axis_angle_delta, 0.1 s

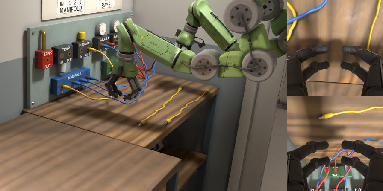R 439 -198 146, 31 0 -95, 0 100 0, 23, tips 19 -19 131, 18 19 131, -18 19 130, -18 -19 131. L 476 224 70, 1 0 -100, -100 -5 -1, 22, tips 19 19 131, 18 -19 131, -18 -19 130, -18 19 131. Base. Camera -216 1523 589, 40 -86 -32, -89 -45 9

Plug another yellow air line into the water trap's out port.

right position: -0.5 -0.5 -0.6; rotation: -0.06 1.00 0.00 0.1; gripper: 2.3; thumb: 0.0 -0.1 0.0; index: 0.0 0.1 0.0; middle: 0.0 0.0 0.0; ring: 0.0 0.0 0.0
left position: -0.5 0.1 -0.7; rotation: 0.05 0.29 0.96 2.6; gripper: 2.2; thumb: 0.0 -0.1 0.0; index: 0.0 0.0 0.0; middle: 0.0 0.0 0.0; ring: 0.0 0.0 0.0
base: 0.0 0.0 0.0
